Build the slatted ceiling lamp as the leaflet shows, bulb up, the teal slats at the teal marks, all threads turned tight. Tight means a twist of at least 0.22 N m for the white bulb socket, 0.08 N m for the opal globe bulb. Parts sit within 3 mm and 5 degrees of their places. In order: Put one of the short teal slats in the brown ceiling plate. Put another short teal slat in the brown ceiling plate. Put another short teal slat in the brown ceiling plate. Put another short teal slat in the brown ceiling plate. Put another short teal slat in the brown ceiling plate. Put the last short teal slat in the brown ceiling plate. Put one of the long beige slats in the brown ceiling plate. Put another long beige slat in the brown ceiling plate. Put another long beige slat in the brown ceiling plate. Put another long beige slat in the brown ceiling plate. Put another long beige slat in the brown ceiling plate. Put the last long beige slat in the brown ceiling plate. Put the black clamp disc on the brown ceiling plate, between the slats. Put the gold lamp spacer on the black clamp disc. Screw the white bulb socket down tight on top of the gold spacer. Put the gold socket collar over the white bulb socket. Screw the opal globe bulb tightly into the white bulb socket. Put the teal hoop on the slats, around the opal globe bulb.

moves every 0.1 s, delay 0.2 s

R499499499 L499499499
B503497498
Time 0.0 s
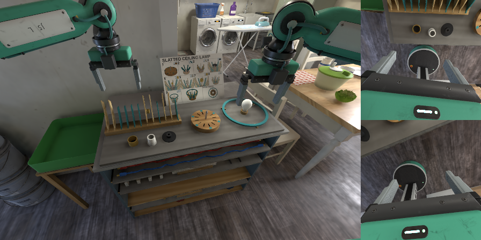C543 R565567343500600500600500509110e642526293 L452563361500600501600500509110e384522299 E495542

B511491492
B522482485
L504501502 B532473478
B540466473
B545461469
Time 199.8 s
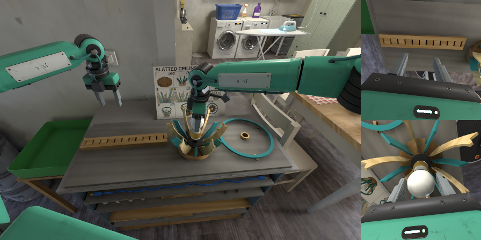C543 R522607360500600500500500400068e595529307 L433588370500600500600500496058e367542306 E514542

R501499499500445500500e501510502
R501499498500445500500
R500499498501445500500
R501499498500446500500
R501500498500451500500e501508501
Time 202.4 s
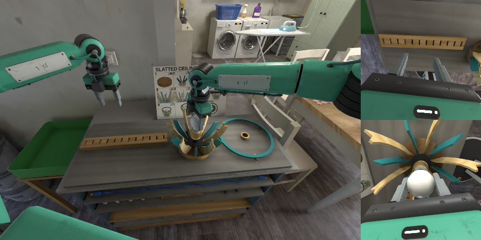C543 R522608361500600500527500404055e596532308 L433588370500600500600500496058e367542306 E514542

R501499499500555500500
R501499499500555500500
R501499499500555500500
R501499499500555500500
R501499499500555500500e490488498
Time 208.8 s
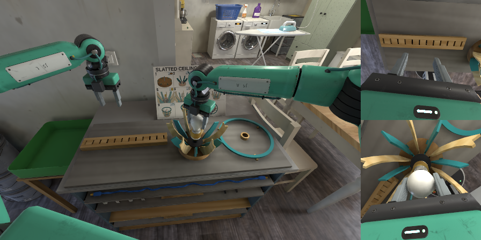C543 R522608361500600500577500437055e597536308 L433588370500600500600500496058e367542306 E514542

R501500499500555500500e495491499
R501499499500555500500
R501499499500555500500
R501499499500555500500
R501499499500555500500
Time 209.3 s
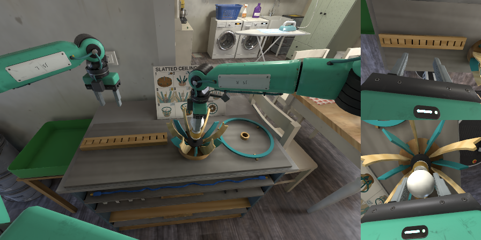C543 R522608361500600500488500401055e595530307 L433588370500600500600500496058e367542306 E514542

R501499499500555500500e491488499
R501499499500555500500
R501499499500555500500
R501499499500555500500
R501499499500555500500
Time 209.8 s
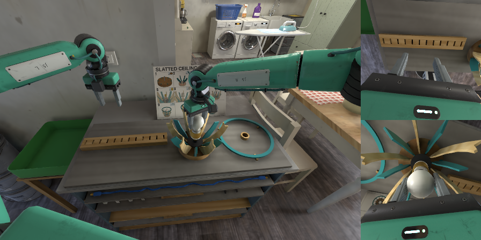C543 R522608361500600500409500458055e592524306 L433588370500600500600500496058e367542306 E514542

R501499499500555500500e488487498
R501499499500555500500
R501499499500552500500
R501499499500547500500
R501499499501534500500
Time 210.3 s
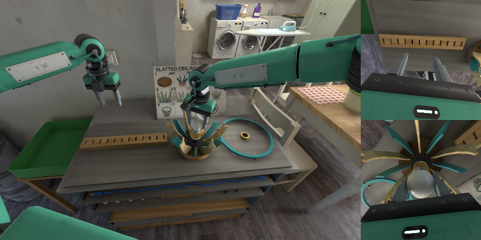C543 R522608360500600499416500554055e588517305 L433588370500600500600500496058e367542306 E514542

R501499499501517500500
hold
hold
R500499499500501500513
hold
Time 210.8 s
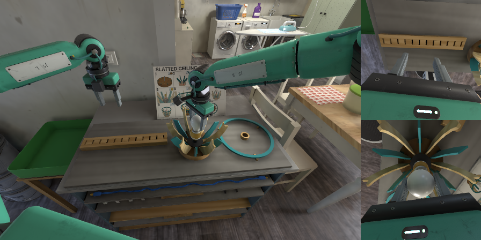C543 R522608361500600500442500582055e585514304 L433588370500600500600500496058e367542306 E514542

hold
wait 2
R501498498
R501496498
R501491499
R501483499
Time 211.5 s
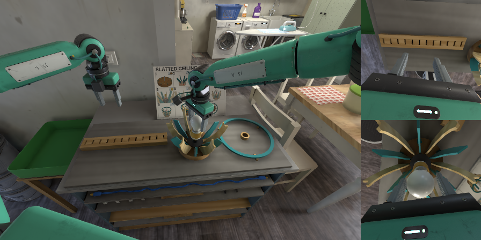C543 R522608361500600500443500582068e585514304 L433588370500600500600500496058e367542306 E514542

R502467498
R506456497
R518462495500501500500
R533477493e522487486
R550490491499502500500
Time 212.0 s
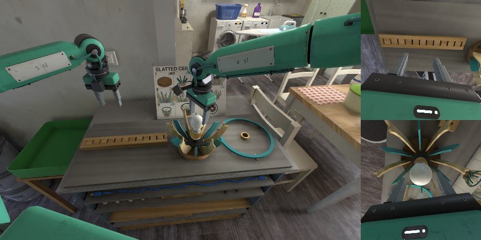C543 R523596360500600500443500582068e587508300 L433588370500600500600500496058e367542306 E514542

R562498489
R568506487500502500500
R569516487500502500500
R568535487500502500500e554529485
R569554487500502500500e559549488
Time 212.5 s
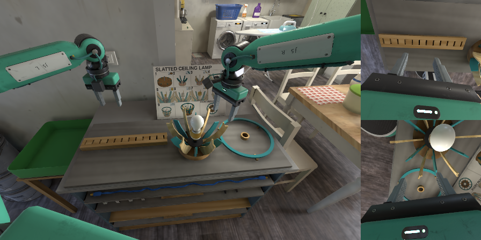C543 R549591356500600500446500584068e606503290 L433588370500600500600500496058e367542306 E514542

R570565487499503500500e557560487
R569567487e549558483
R563561487500502499500e541553480
R555550488e530542482
R538533492e517525488
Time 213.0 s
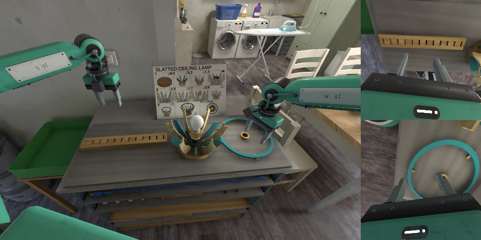C543 R585619350499600499449501586068e635526281 L433588370500600500600500496058e366542306 E514542

R522518495500501500500e507513495
R509507498e502505499
hold
hold
hold
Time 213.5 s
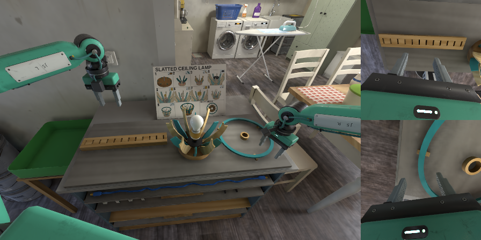C543 R603635346499600499451501587068e645539275 L433588370500600500600500496058e366542306 E514542

hold
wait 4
R499502500501500500467
R499506500e500512503
R499513499e502519502
R500517499501500499500e500518504
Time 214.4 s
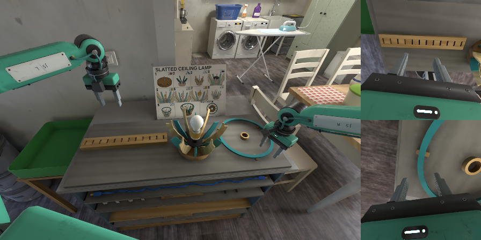C543 R602636347500600500451500587048e645539275 L433589370500600500600500496058e366542306 E514542

R500516500
R500511500
R500505499
hold
hold
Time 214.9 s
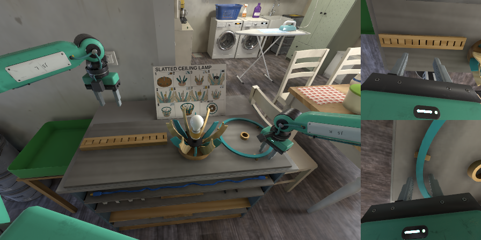C543 R602643347501600500451500587035e645545276 L433588370500600500600500496058e366542306 E514542

hold
R500499499500500500464
hold
hold
hold
hold
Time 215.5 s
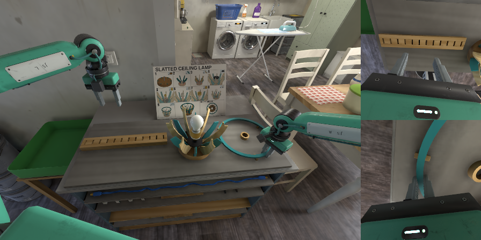C543 R602643347501600500451500587011e645546276 L433588370500600500600500496058e366542306 E514542

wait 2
R501500498500500501500
R501499498
hold
R500497499
R500495499
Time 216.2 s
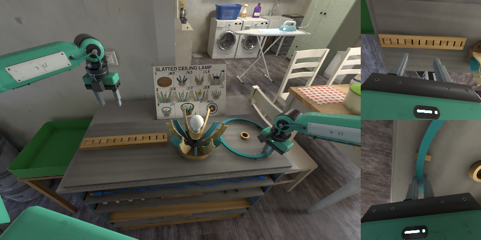C543 R602643347500600500451500587011e645546276 L433588370500600500600500496058e366542306 E514542

R500491499500500500500
R500487499
R500477499
R500464499
R500452499
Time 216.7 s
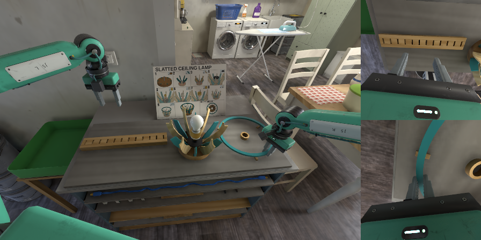C543 R602639347500600500451500587011e645544275 L433588370500600500600500496058e366542306 E514542

R500445499e501476491
R500443499e500475491
R499442499e498476493
R492444498500498500500e496478496
R481447498500495500500e492479501
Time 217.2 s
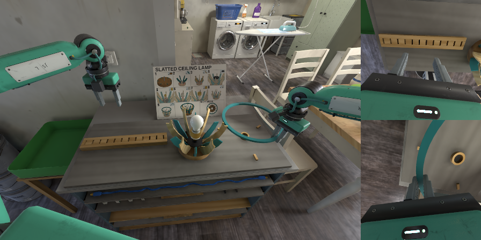C543 R602613347500600500451500587011e647533270 L433588370500600500600500496058e366542306 E514542

R468458497500492500500e487481508
R455473496500489500500e482485516
R447487496500487501500e479490522
R445495496500486501500
R444499495500486501500
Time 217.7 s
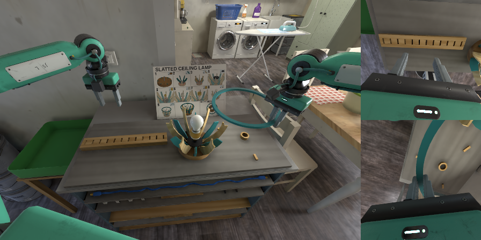C543 R587592346501600500439500579011e642522271 L433588370500600500600500496058e366542306 E514542

R444502495500486500500
R446509495501487500500
R451520495501488501500
R462523496500491501500e477508523
R477518498500494501500
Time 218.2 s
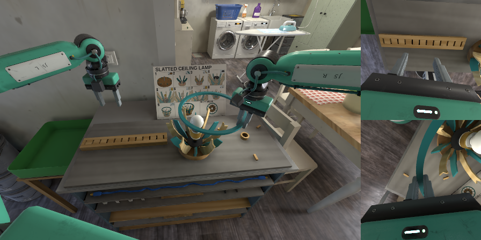C543 R558594344501600500421501562011e629520284 L433588370500600500600500496058e367542306 E514542

R489510498
hold
hold
R501499499500499500500
hold
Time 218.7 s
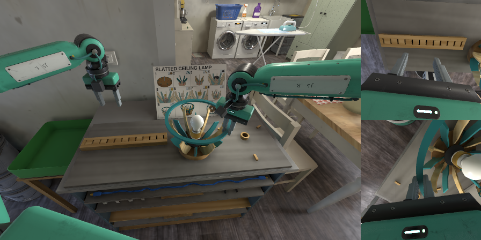C543 R548601343500600500417500556011e622523291 L433588370500600500600500496058e367542306 E514542

hold
R500500498
R501502498
R501505498
R500507499
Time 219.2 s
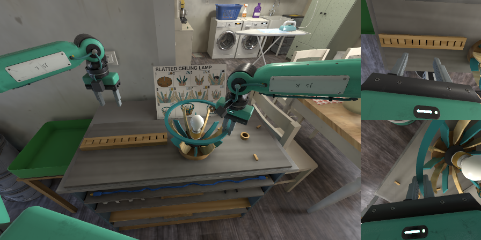C543 R548601343500600499416501555011e622523291 L433588370500600500600500496058e367542306 E514542

R500509499
R501510499
R501511498
R501510498
R501507498
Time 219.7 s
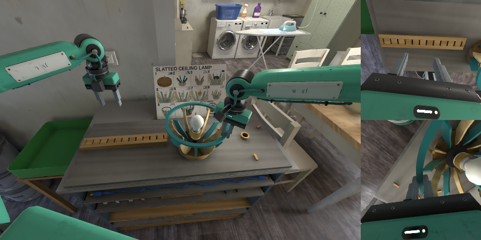C543 R548606343500600499417501555011e622525292 L433588370500600500600500496058e367542306 E514542

R500504499
hold
hold
hold
R501501499500500500525
hold
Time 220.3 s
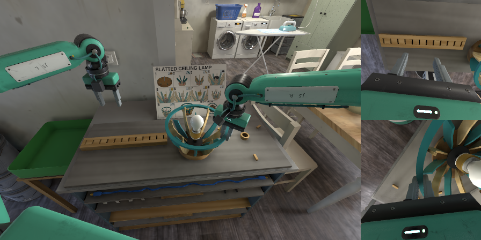C543 R548609343500600500417500555011e621526293 L433588370500600500600500496058e367542306 E514542

R501500498
hold
R501498498
hold
R500494499
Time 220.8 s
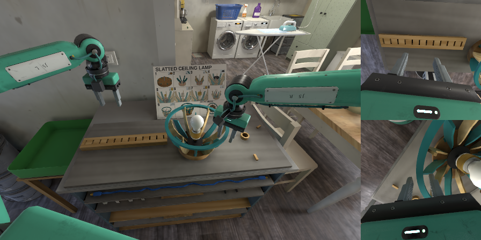C543 R548610343500600500417500555036e621527293 L433588370500600500600500496058e367542306 E514542

R500487499
R505472498
R512453496
R526446492
R544453487e529483466
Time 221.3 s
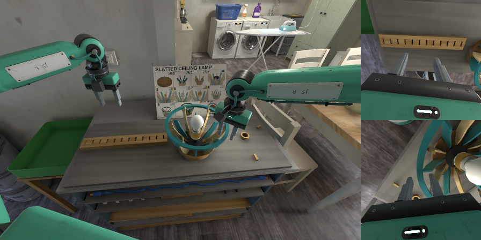C543 R549604343500600500417500555036e622524291 L433588370500600500600500496058e367542306 E514542

R556470485e535492462
R559486485e536503463
R549497487e529508470
R532500491e517506481
R516500495
